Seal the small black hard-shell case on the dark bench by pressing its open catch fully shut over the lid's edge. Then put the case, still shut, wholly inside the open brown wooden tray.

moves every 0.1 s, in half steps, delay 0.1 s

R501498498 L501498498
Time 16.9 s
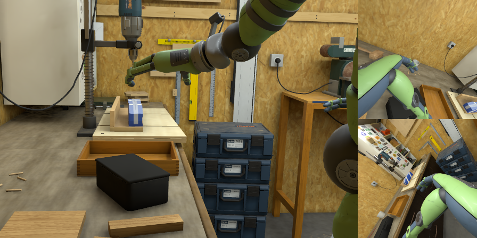C511 R628549556406523475475504597118t515472641i523610644m506610644e711471482 L490523486474551582596504528118t515527641i523390644m506390644e572447380

Lt500501499i500498499
Lt500507496i500491495m500495497
Lt500514492i500483489m500488493
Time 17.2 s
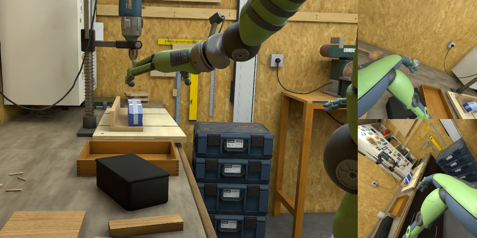C511 R628549556406523475475504597118t515472641i523610644m506610644e711471482 L490523486474551582596504528118t515528641i523389644m506390644e572447380

Lt500519487i500483487m500486490
Lt500515488i500487490m500486489
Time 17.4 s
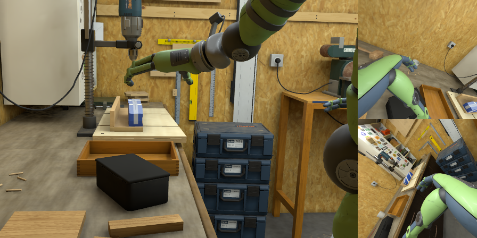C511 R628549556406523475475504597118t515472641i523610644m506610644e711471482 L490523486474551582596504528118t515535637i523381638m506384640e572447380

Li500491493m500490491
Lt500504495m500491493
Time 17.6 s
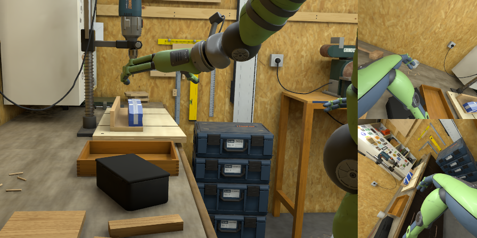C511 R628549556406523475475504597118t515472641i523610644m506610644e711471482 L490523486474551582596504528118t515545630i523372631m506377635e572447380

Li500498498
Lt501500500i500501501m500499500
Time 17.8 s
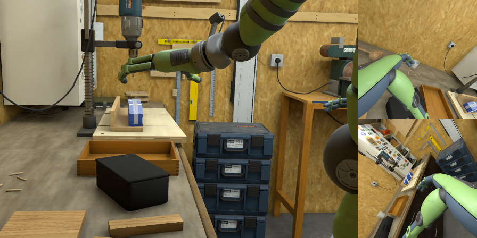C511 R628549556406524475475504597118t515472641i523610644m506610644e711471482 L490523486474551582596504528118t515550625i523366627m506369628e572447380

L499504502497496500500t500494506i500507506m500506506
L497512510490490503500t500489511i500512510m500511510
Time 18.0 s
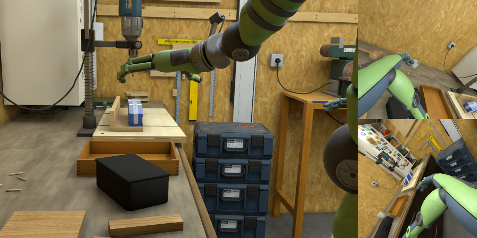C511 R628549556406524475475504597118t515472641i523610644m506610644e711471482 L490523486474551582596504528118t515551624i523366627m506366627e572447380

L496524522482482504500t500490509i500512509m500512509
L495538534472474504500t500491506m500507505
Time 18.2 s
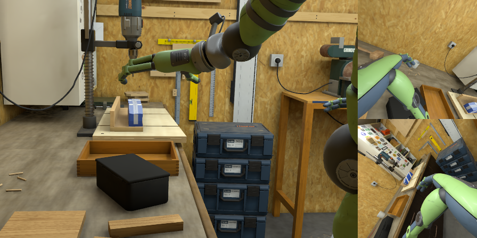C511 R628549556406524475475504597118t515472641i523610644m506610644e711471482 L489523487472552581595505530118t515545630i523372633m506372633e572446381

L496552535468468503500t500497502i500505504m500505504
R500498497 L500564533463466502500i500504503m500503503
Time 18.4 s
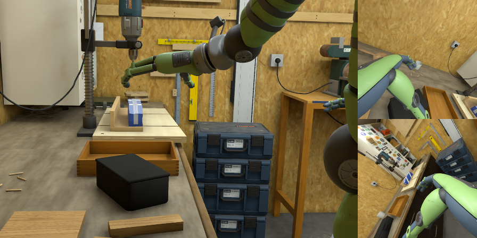C511 R628549556406524475475504597118t515472641i523610644m506610644e711471482 L489526489467556576593508535118t515539635i523379637m506379637e570445387

L504572531462464504500
L504576531462464504500t500499500
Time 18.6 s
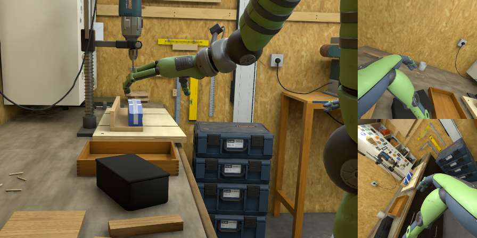C511 R628549556406524475475504597118t515472641i523610644m506610644e711471482 L488529491461561570591511541118t515537636i523380639m506380639e563445394

L504576535462462504500t500497501m500501500
L501576538462462504500t500499501i500503501m500502500
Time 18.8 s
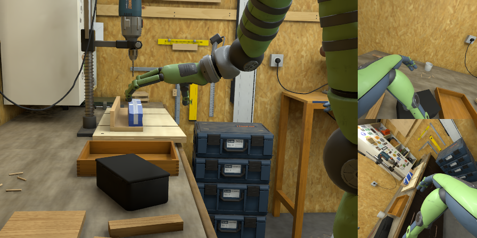C511 R628549556406524475475504597118t515472641i523610644m506610644e711471482 L488535493455567559586517548118t515537636i523383640m506382640e552447401

L500576540461462506500t500499501i500500499m500501500
L499580542461464506500i500499499
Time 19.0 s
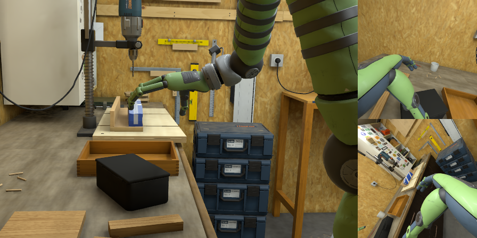C511 R628549556406524475475504597118t515472641i523610644m506610644e711471482 L487543496447573544580524556118t515535637i523383641m506383640e538451411

L498580543461464506500m500499500
L498582543462464504500e414618653
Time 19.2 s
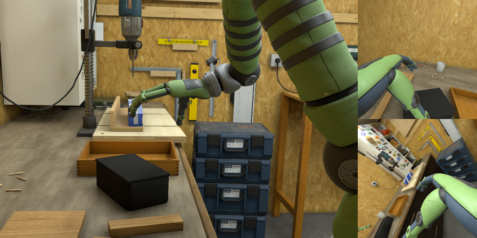C511 R628549556406524475475504597118t515472641i523610644m506610644e711471482 L487548498444575534575529559118t515535637i523384640m506383640e526459422

L497574538466468505500e453598640
L499564532472474504500e484574618
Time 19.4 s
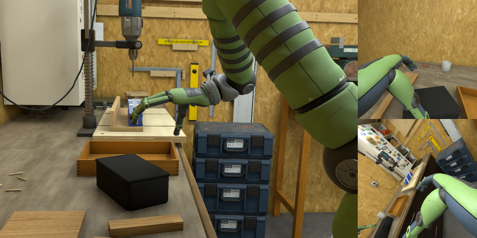C511 R628549556406524475475504597118t515472641i523610644m506610644e711471482 L486554500440577521569537563118t515535637i523383640m506383640e517468433

L500542523479482504500e502548584
L500524513
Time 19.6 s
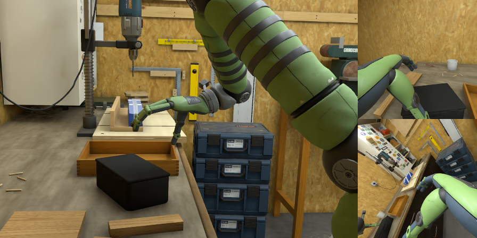C511 R628549556406524475475504597118t515472641i523610644m506610644e711471482 L486562503438578506562544565118t515535637i523383640m506382640e515475443

hold
hold
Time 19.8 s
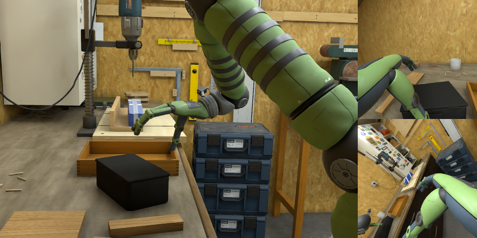C511 R628549556406524475475504597118t515472641i523610644m506610644e711471482 L486564505437578500559548565118t515535637i523383640m506382640e516478448

hold
hold
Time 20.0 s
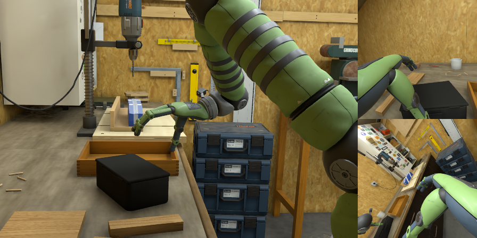C511 R628549556406524475475504597118t515472641i523610644m506610644e711471482 L486565505437577499558549565118t515535637i523383640m506382640e516478449

hold
hold
L502496497
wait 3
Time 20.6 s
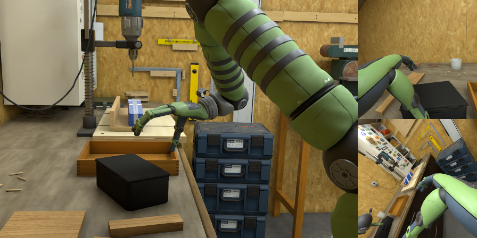C511 R628549556406524475475504597118t515472641i523610644m506610644e711471482 L486565505437577499558549565118t515535637i523383640m506382640e516478449

L501500498
L495518504499498504500e503512522
L489542512498498506500e507526545
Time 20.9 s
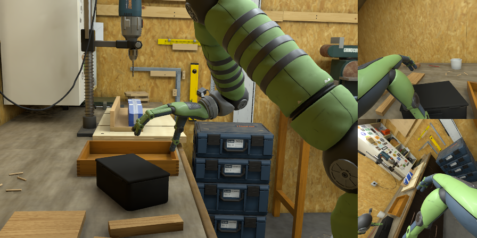C511 R628549556406524475475504597118t515472641i523610644m506610644e711471482 L486565505437577499558549565118t515535637i523383640m506382640e516478449

L481564518493496510500e514540568
L477574520492494511500e523546580
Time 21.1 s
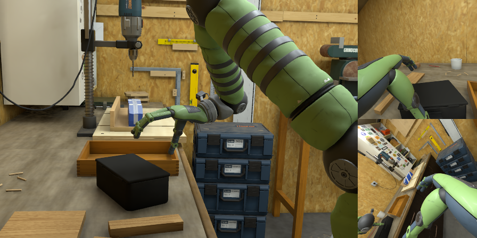C511 R628549556406524475475504597118t515472641i523610644m506610644e711471482 L485567505436577498557550565118t515535637i523383640m506382640e516480451

L474572515490494513500e525546576
L468562509493494512500e525540566
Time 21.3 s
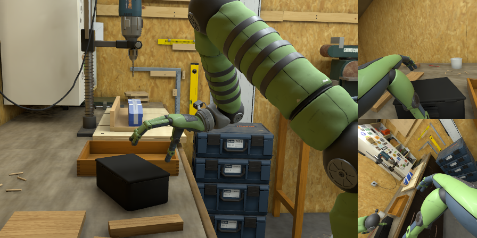C511 R628549556406524475475504597118t515472641i523610644m506610644e711471482 L483574507433574495554553565118t515535637i523383640m506382640e518483457

L466544499e521526546
L466528492e512512524
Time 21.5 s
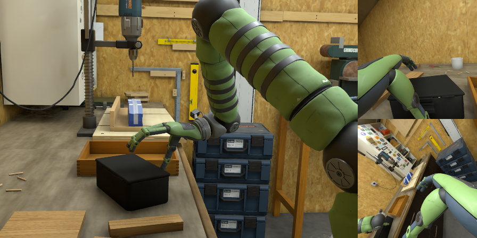C511 R628549556406524475475504597118t515472641i523610644m506610644e711471482 L481578508431572492552556565118t515535637i523383640m506382640e520486463

L472508484
L482492481
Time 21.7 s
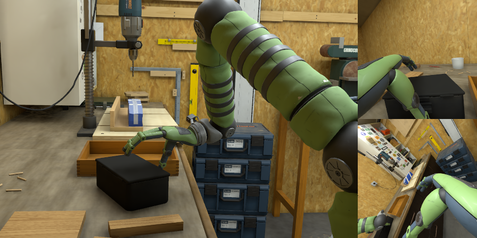C511 R628549556406524475475504597118t515472641i523610644m506610644e711471482 L477581507430571491550557565118t515535637i523383640m506382640e521488465

L490478480501500498500
L496470479502502497500
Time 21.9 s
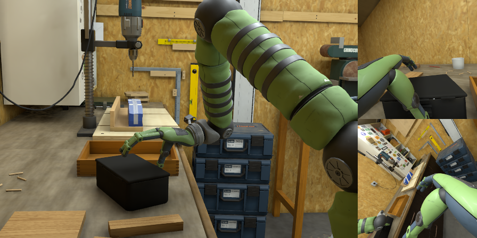C511 R628549556406524475475504597118t515472641i523610644m506610644e711471482 L476581506430571491550557565118t515535637i523383640m506382640e521487465

L497466478505504494500t500499500
L497466478508506489500
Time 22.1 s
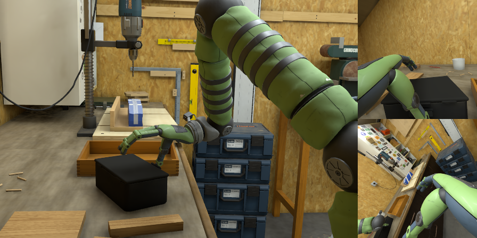C511 R628549556406524475475504597118t515472641i523610644m506610644e711471482 L476579505430571492551557565118t516535637i523383640m506382640e521485463

L495474476518510486500
L491486478529516482500t499504498i500496498m500496497
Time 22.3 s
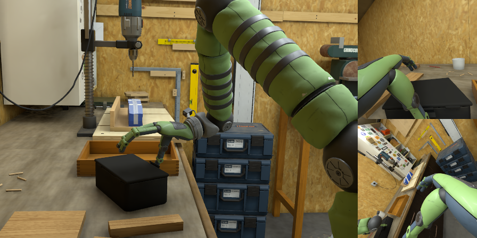C511 R628549556406524475475504597118t515472641i523610644m506610644e711471482 L475576503433574495554554565118t516535637i523383640m506382640e521482459

L489504482537520480500t499510493i500490493m500490492
L487516488541522478500t500513490i500486489m500486489
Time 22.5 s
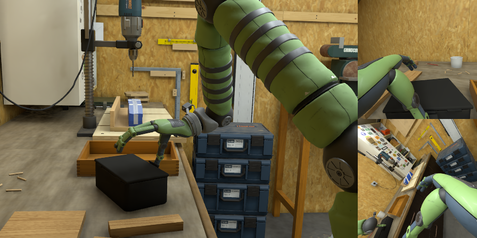C511 R628549556406523475475504597118t515472641i523610644m506610644e711471482 L475575502435576501557548566118t515536636i523382639m506381639e521478454

L488524493541522478500t500513489i500487490m500489491
L487526498541524478500t499518487m500493494
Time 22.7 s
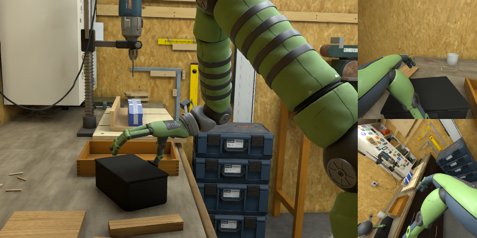C511 R628549556406523475475504597118t515472641i523610644m506610644e711471482 L474577502440579512563538567118t516533637i523373633m506373632e520474448

L487526500541526478500t499521484
L488528503540528480500t498524483
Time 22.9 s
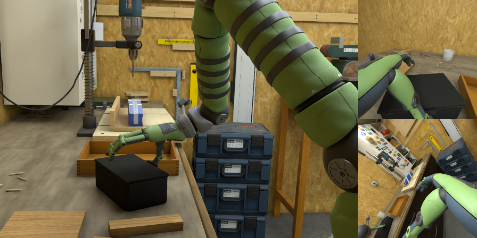C511 R628549556406523475475504597118t515472641i523610644m506610644e711471482 L473580503447580528571524566118t517529637i523366627m506367627e520471443

L490526507536528475500t498517487
L490524510530528473500t499504498i500504503m500502503
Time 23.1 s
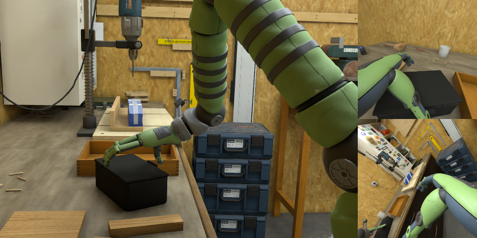C511 R628549556406524475475504597118t515472641i523610644m506610644e711471482 L472582504454579540577513563118t516546628i523365627m506366627e519469439

L492516507521522476500t499491508i500510507m500508507
L496506502512516484500t500488510i500513510m500512510
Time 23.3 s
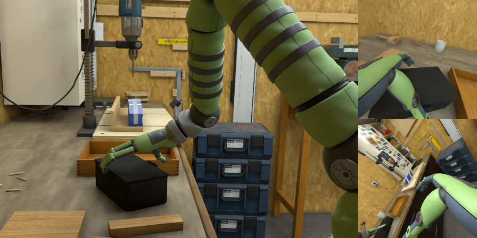C511 R628549556406524475475504597118t515472641i523610644m506610644e711471482 L472584505463579549582502557118t515548628i523368629m506367628e519468435

Lt500488508i500512509m500513509
L501496496t500492505i500511508m500513508
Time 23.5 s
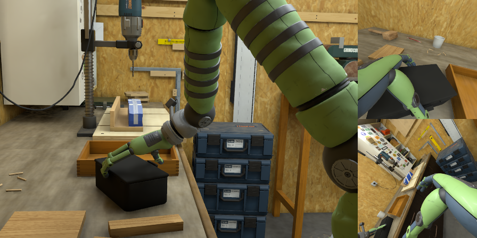C511 R628549556406524475475504597118t515472641i523610644m506610644e711471482 L472585506469579553584497554118t515539635i523376635m506375635e519467432

L501496496t500493504i500498498m500499499
Lt500498501
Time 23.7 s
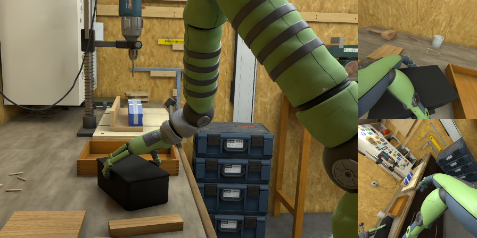C511 R628549556406524475475504597118t515472641i523610644m506610644e711471482 L472584506470579554585496553118t515534638i523382640m506382640e519466431

Lt499500499i499508502m500504500
Lt499490504i499519507m500512504
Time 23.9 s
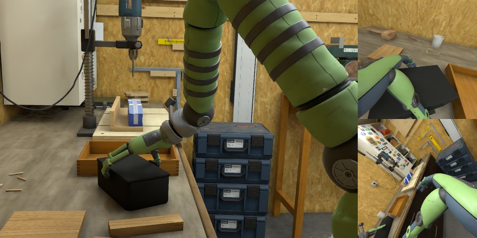C511 R628549556406524475475504597118t515472641i523610644m506610644e711471482 L472584506470579554585496553118t516533638i523377636m506377636e519466431

Lt500489505i499521507m500514505
Lt500477508i499521505m500512503
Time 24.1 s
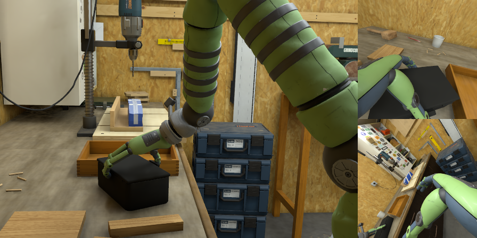C511 R628549556406524475475504597118t515472641i523610644m506610644e711471482 L471584505470579554585496553118t515533638i523386641m506385640e519466431

Lt500475508m500509502
Lt500471508i499522505m500513503
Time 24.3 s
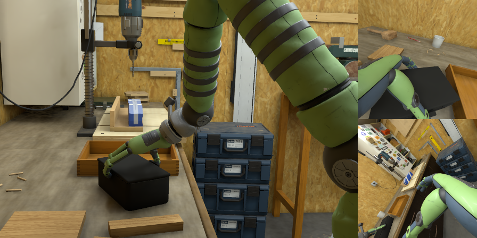C511 R628549556406524475475504597118t515472641i523610644m506610644e711471482 L471584505470579554584496553118t515532639i523387642m506386641e519466430

Li499523504
Li499523504
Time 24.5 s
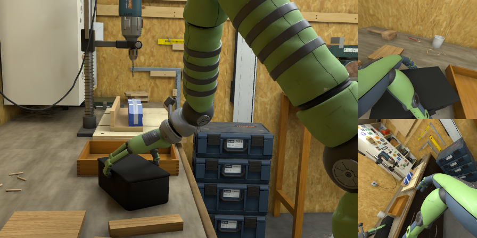C511 R628549556406524475475504597118t515472641i523610644m506610644e711471482 L471584505470579554584496553118t516529640i523388643m506387642e519466430

Lm500514502
hold
hold
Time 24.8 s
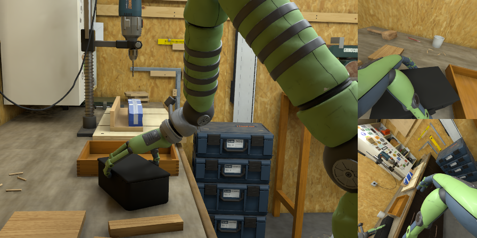C511 R628549556406524475475504597118t515472641i523610644m506610644e711471482 L472584505470579554584496553118t516527641i523387643m507386642e519466430

hold
L500480500
L500452500
L500418500
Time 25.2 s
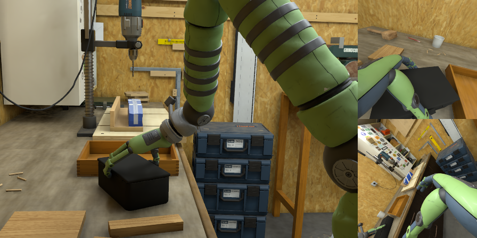C511 R628549556406524475475504597118t515472641i523610644m506610644e711471482 L472583505470579554584496553118t516527641i523387643m507385643e519466430

L500390503502504501500
L499392514502516501500
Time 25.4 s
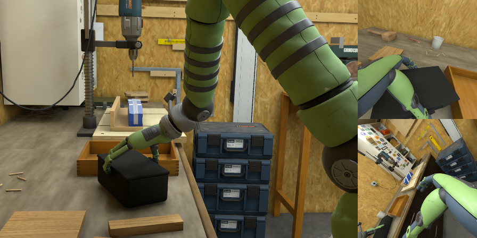C511 R628549556406524475475504597118t515472641i523610644m506610644e711471482 L471579506470579554585496553118t514526641i523386643m506385643e521463428

L494414531502530501500
L491446546500544500500t502478505i499526504
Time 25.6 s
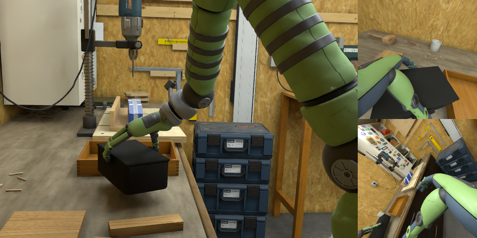C511 R628549556406524475475504597118t515472641i523610644m506610644e711471482 L471573506471579554585496553118t514526641i523386643m506384643e526460423

L487470550499550502500
L488486553500552500500
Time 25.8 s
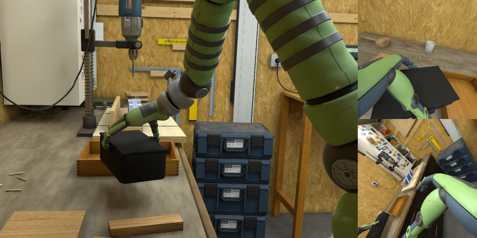C511 R628549556406524475475504597118t515472641i523610644m506610644e711471482 L471566510477579557590496543118t514526641i523385643m506384643e527458420

L487490555502554501500
L488494556502554501500
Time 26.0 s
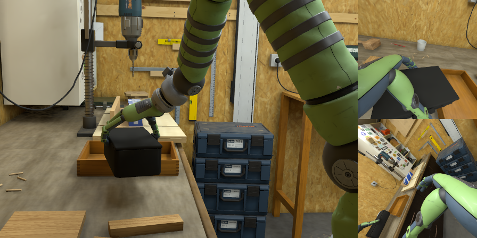C511 R628549556406524475475504597118t515472641i523610644m506610644e711471482 L470565514485579560595496530118t515526642i523385643m506384643e527458420

L488494556502554501500
L488496556500554500500
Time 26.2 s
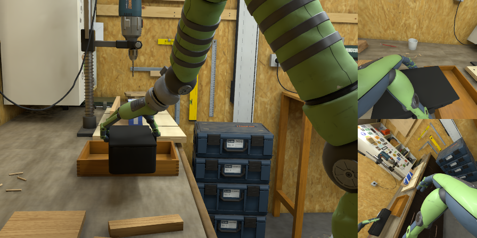C511 R628549556406524475475504597118t515472641i523610644m506610644e711471482 L470564518492579561598495519118t515526642i523385643m506384643e526459420

L487496558500554500500
L487494558500552500500
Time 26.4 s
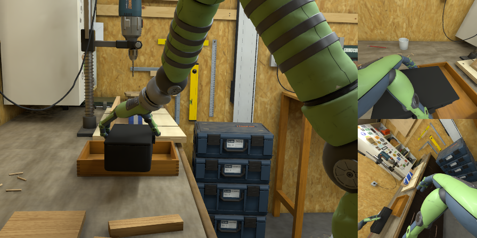C511 R628549556406524475475504597118t515472641i523610644m506610644e711471482 L469565523503579562600495501118t515526642i523385643m506384643e524460421

L487494558502552501500
L489494559502554501500
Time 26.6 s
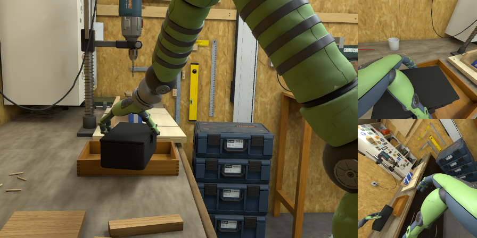C511 R628549556406524475475504597118t515472641i523610644m506610644e711471482 L469565528512579560599495487118t515526642i523385643m506384643e522462422

L487494560502554501500
L487494560502554501500
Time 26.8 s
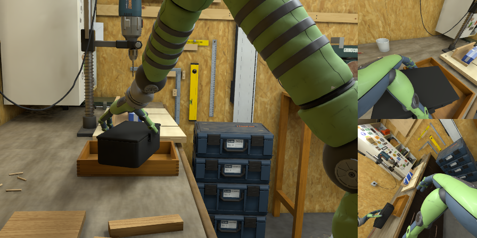C511 R628549556406524475475504597118t515472641i523610644m506610644e711471482 L468565532518579559597495476118t515526642i523385643m506384643e519464424

L487494560502552501500e461550546
L489494562502552501500e462554551
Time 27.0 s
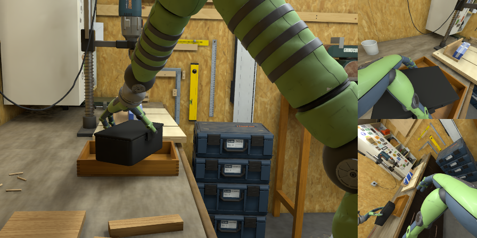C511 R628549556406524475475504597118t515472641i523610644m506610644e711471482 L468565537529579555591495459118t515526642i523385643m506384643e515468427

L488492563502552501500t502478505i498527504
L489492564502554501500
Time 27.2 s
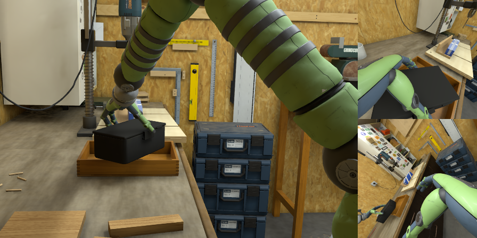C511 R628549556406524475475504597118t515472641i523610644m506610644e711471482 L467565542536579550584495447118t515526642i523385643m506384643e512472430

L488494563502554501500
L491494563500554500500
